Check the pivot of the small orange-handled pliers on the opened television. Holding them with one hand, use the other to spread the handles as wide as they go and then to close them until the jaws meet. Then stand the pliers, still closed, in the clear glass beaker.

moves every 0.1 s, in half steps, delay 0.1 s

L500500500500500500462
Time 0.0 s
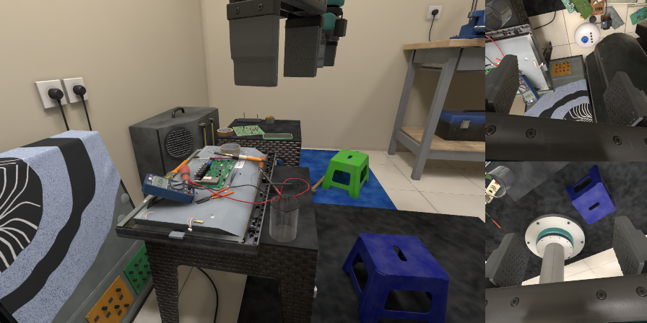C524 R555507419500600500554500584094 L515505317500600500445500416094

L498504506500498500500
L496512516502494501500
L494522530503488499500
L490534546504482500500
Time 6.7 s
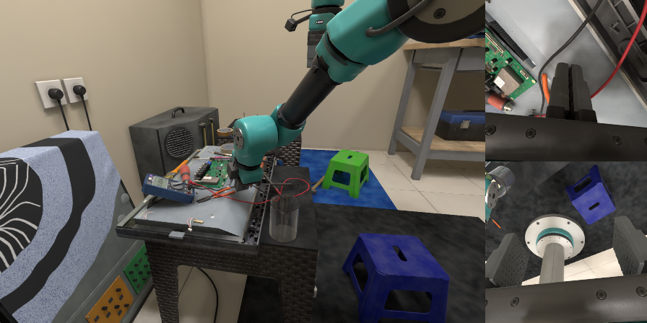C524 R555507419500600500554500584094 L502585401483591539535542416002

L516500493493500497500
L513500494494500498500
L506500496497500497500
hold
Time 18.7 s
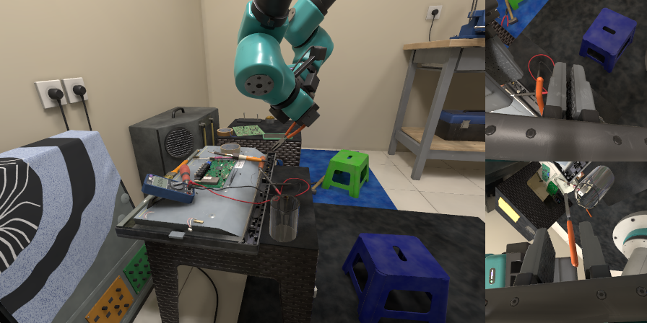C524 R532534400463579451563560549030 L544533389565558549536533413005

R499518476500498500500
R500514485
R499508491
R500504496
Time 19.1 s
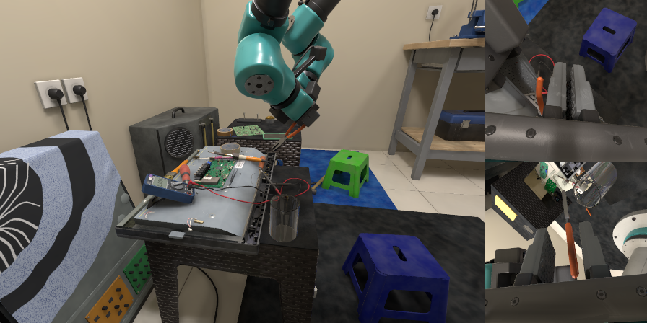C524 R532538396464579450563560549030 L544533389565558549536533413005

hold
hold
R500500500500500500497
hold
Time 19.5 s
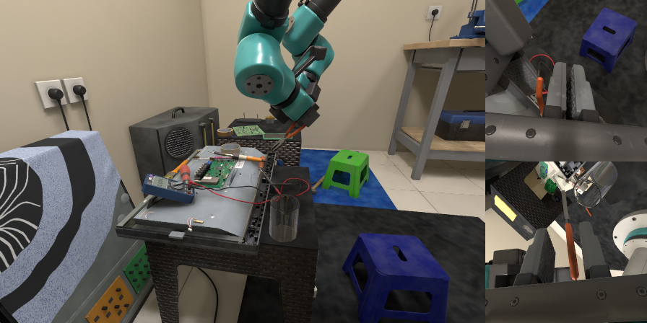C524 R532539395464579450563560549030 L544533389565558549536533413005

R500500500500500500497
hold
R500500500500500500497
hold
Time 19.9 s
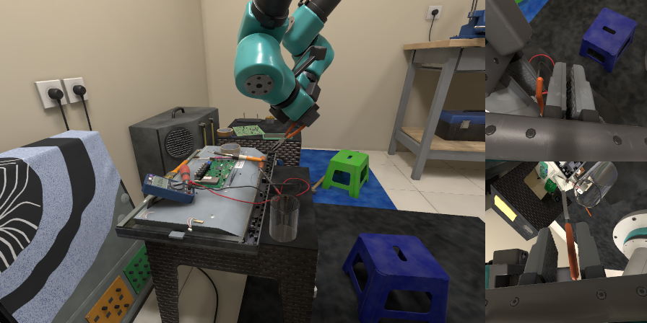C524 R532539395464579450563560549021 L544533389565558549536533413005

R500500500500500500497
hold
R500500500500500500497
hold
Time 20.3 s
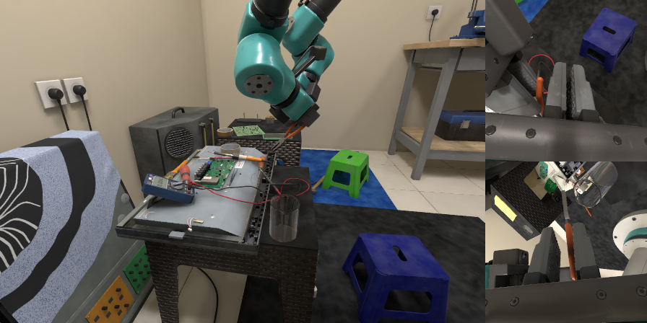C524 R532539395464579450563560549015 L544533389565558549536533413005

R500500500500500500497
hold
R500498500500500500497
hold
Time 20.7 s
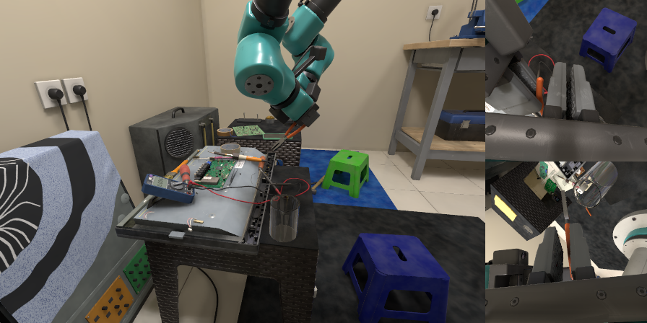C524 R532539395464579450563560549009 L544533389565558549536533413006

R500498500500500500497
R500500500
hold
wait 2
R497500501495496496500
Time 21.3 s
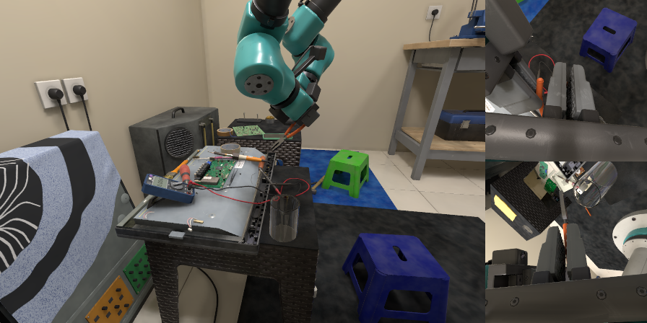C524 R532539395464579450563560550007 L544533389565558549536533413006

R497500503490492494500
R496500505487490490500
R496500505487488488500
R494502504486486488500
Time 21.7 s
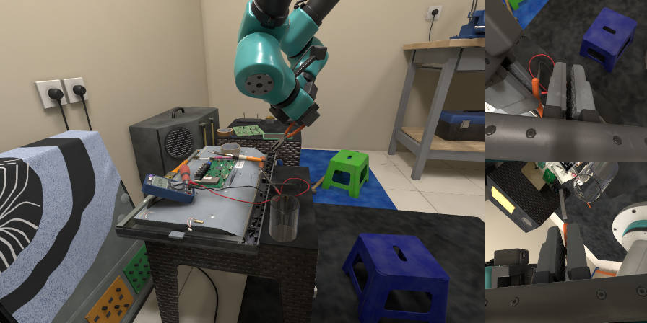C524 R531539396470577444563560549007 L544533389565558549536533413006

R492502503482484486500
R492502503482484486500
R494504504484484487500
R494504504484486487500
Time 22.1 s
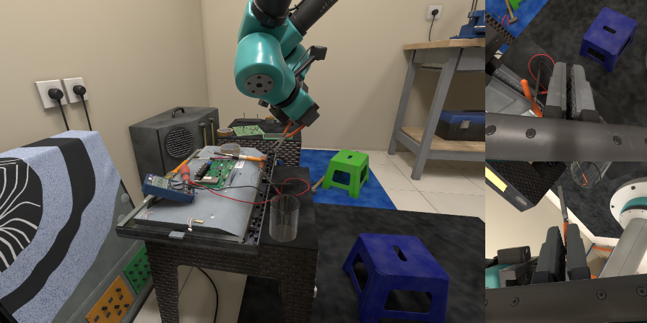C524 R530539397485571431563560549007 L544533389564559549536533413006

R494504504486486488500
R495504502489488491500
R496502500490492494500
R497502501
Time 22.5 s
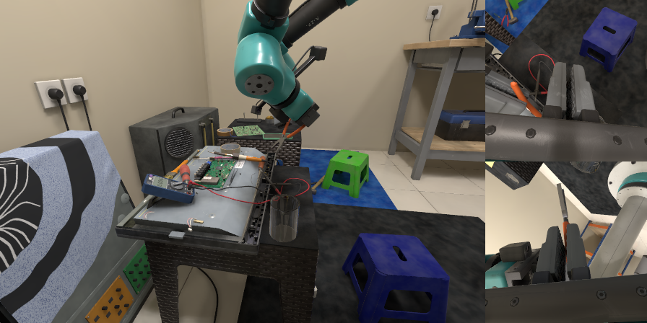C524 R529540398500564423563560550007 L544533389564558549536533413006

R498502499498498499500
R500500500
hold
R499500502
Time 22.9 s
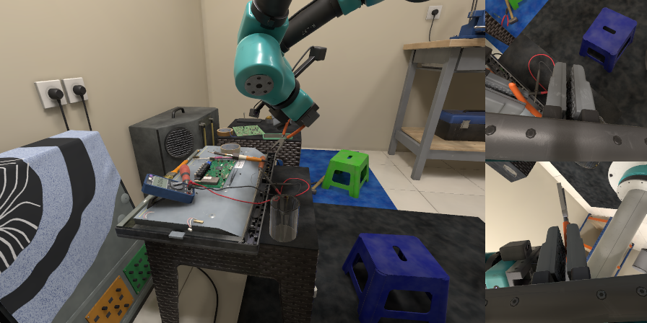C524 R529540398502562421563560549007 L544533389564558549536533413005

R497500501499500497500
R497500501497498497500
R497502501495496496500
R497502501495496496500
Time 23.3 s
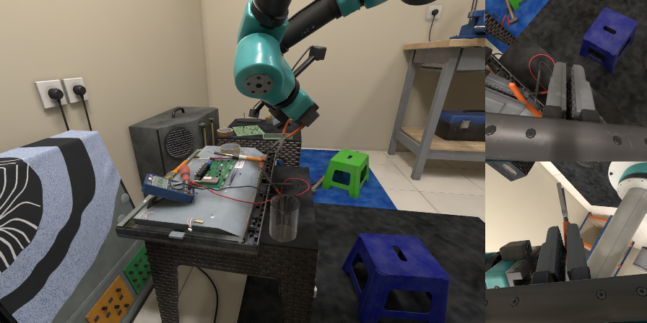C524 R528540398504561421563560549007 L544533389564558550537533413005

L503500499501502498500
hold
hold
R499498502505504504500
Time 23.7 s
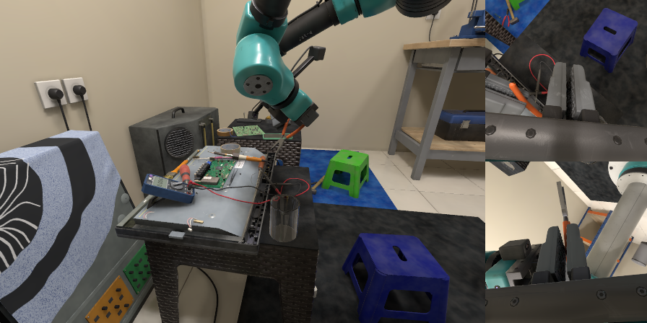C524 R528540398506559420563560549007 L544533389565558550537534413006

R502498501510508508500
R503496499513512510500
R503496497513514512500
R506494496516516513500
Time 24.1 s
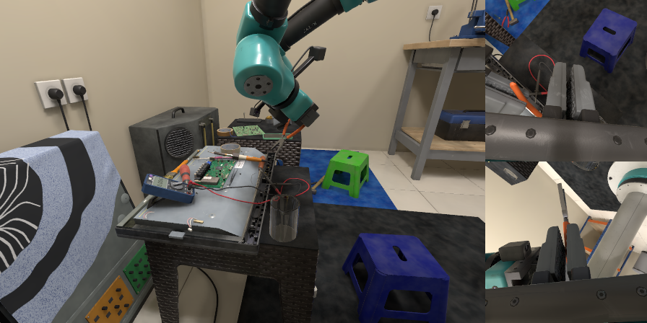C524 R529540398500564423563560550007 L544533389565558549536534413006

R506496496518518514500
R507494494518520514500
R507496494518518514500
R507494494518518514500
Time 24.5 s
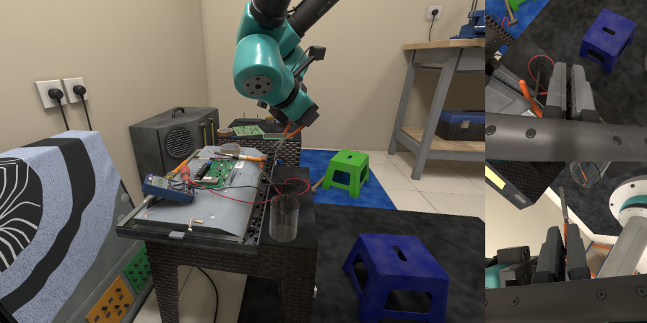C524 R530539397483573433563560549007 L544533389565558549536533413006

R507496494516518513500
R507496494516516513500
R504498495514514512500
R504498495511512509500
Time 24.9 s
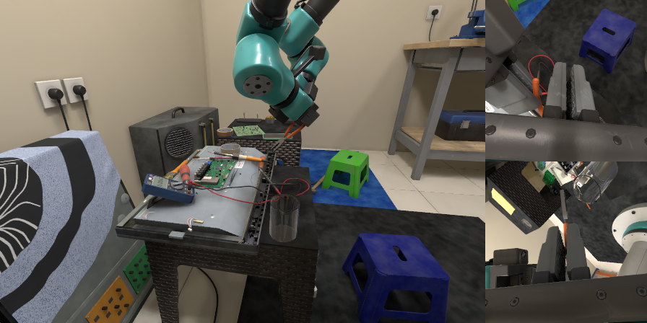C524 R532539396466578448563560550007 L544533389565558549536533413006

R503498497509510506500
R501498498505506504500
hold
hold
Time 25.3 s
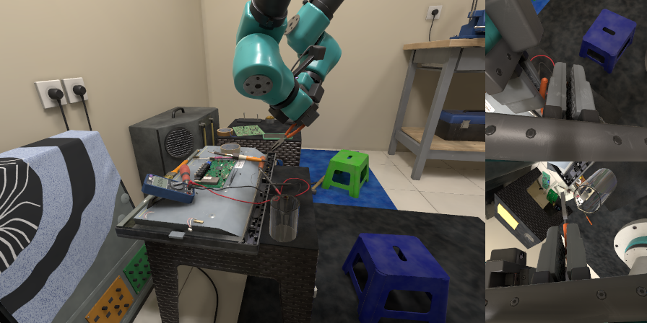C524 R532538395458580456563560550007 L544533389565558549536533413005

R501500498502504501500
R501500496505506504500
R501498496505506504500
R501498498505506504500
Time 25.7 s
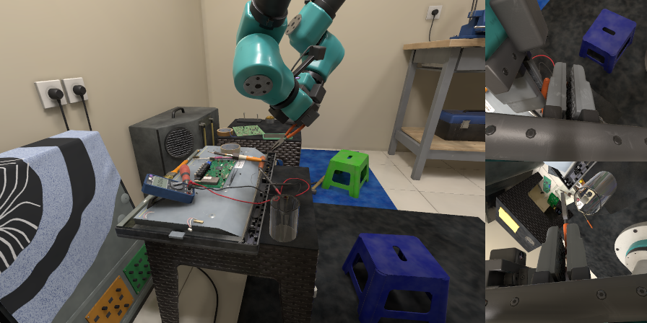C524 R533539395456580459563560550007 L544533389565558549536533413005

R499500497503504503500
hold
hold
R500500500500500500500
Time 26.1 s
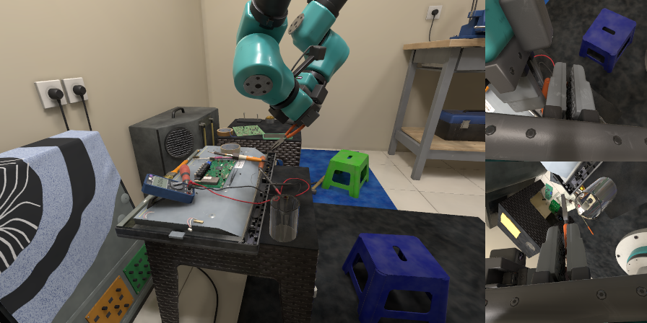C524 R533538395453580463563560550007 L544533389565558549536533413005

hold
hold
hold
R500500500500500500500
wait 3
R500500500500500500519
hold
hold
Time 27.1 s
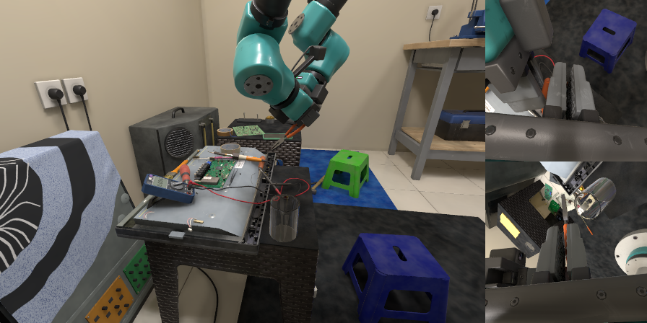C524 R533538395453580463562560550011 L544533389565558549536533413005

hold
hold
R499498502498500499500
R499492508496498499500
